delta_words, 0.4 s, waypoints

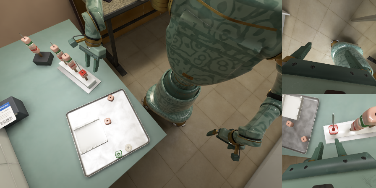R -214 542 380, -25 90 -36, -82 0 57, 38. L 458 739 63, 0 100 0, -84 0 54, 110. Base. Camera 1413, 4 91 41, 100 -5 0

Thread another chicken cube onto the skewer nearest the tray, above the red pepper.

R right 85 down 58 near 122 ccw 21 tipright 1 close 4 L right 0 B500500500
